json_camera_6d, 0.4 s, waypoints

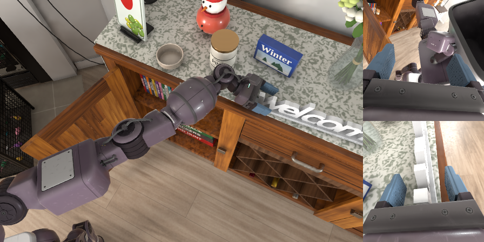R 285 -65 949, 90 44 4, -40 85 -35, 70. L -912 22 718, 99 6 12, 5 66 -75, 94. Camera 1805, -5 -41 -91
{"right": {"position": [0.285, -0.065, 0.949], "rotation": [0.195, -0.298, -0.934, -0.401, 0.845, -0.353], "gripper": 0.070}, "left": {"position": [-0.912, 0.022, 0.718], "rotation": [0.126, -0.753, -0.646, 0.049, 0.655, -0.754], "gripper": 0.094}}

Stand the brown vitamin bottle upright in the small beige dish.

{"right": {"position": [0.234, -0.082, 0.899], "rotation": [0.203, -0.315, -0.927, -0.341, 0.865, -0.368], "gripper": 0.070}, "left": {"position": [-0.912, 0.022, 0.718], "rotation": [0.126, -0.753, -0.646, 0.049, 0.655, -0.754], "gripper": 0.094}}
